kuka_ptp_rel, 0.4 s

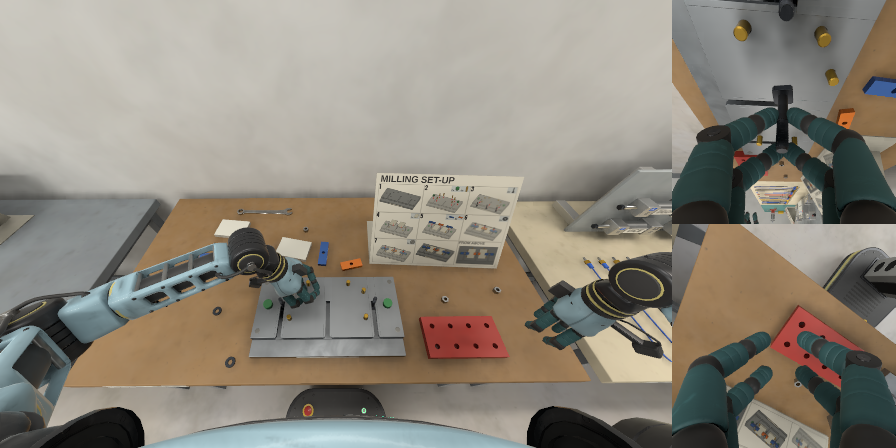R joints 103 117 -116 128 76 -83 -111, 271 -450 158, 0 0 -100, -57 82 0, 22, tips 19 -19 131, 19 19 131, -19 19 131, -19 -19 131. L joints 40 49 -65 122 -114 69 67, 368 66 119, 4 -43 -90, 100 7 1, 5, tips 19 9 131, 19 -12 131, -19 -6 129, -19 6 129. Torso joints 822. Base. Head 0 50. Camera 129 -1 668, 65 0 -76, 0 -100 0

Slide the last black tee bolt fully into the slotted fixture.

R: PTP_REL {A1 0.01, A2 -0.08, A3 -0.02, A4 -0.04, A5 0.01, A6 0.00, A7 0.04}
R: GRIP(22.4)
L: PTP_REL {A1 -4.98, A2 -4.73, A3 -6.48, A4 6.63, A5 -13.56, A6 1.74, A7 9.71}
L: GRIP(0.0)
